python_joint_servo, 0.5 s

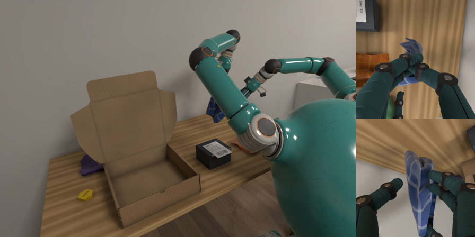R joints 134 60 -71 119 87 -59 -50, 486 64 1007, 38 58 -72, -84 54 -1, 40, tips 0 -29 146, 12 28 146, -12 28 147. L joints 166 55 -104 82 -64 108 63, 518 159 1096, 12 31 -94, 97 15 17, 0, tips 0 -5 141, 12 3 144, -12 -8 147. Torso joints 324. Base. Camera -398 628 1362, 89 -25 -39, -30 -95 -9
right.servo_j([2.338, 1.051, -1.232, 2.070, 1.518, -1.023, -0.881])
right.gripper.move(0.040)
right.move_thumb(0.000, -0.029, 0.146)
right.move_index(0.012, 0.028, 0.146)
right.move_middle(-0.012, 0.028, 0.147)
left.servo_j([2.896, 0.961, -1.809, 1.440, -1.114, 1.887, 1.105])
left.gripper.move(0.000)
left.move_thumb(0.000, -0.005, 0.141)
left.move_index(0.012, 0.003, 0.144)
left.move_middle(-0.012, -0.008, 0.147)
torso.move(0.324)
base.move(0.000, 0.000, 0.000)

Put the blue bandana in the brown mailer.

right.servo_j([2.333, 1.045, -1.236, 2.067, 1.508, -1.020, -0.879])
right.move_thumb(0.000, -0.030, 0.146)
left.servo_j([2.896, 0.961, -1.809, 1.439, -1.114, 1.887, 1.104])
left.move_thumb(0.000, -0.024, 0.128)
left.move_index(0.012, 0.020, 0.134)
left.move_middle(-0.012, 0.013, 0.135)
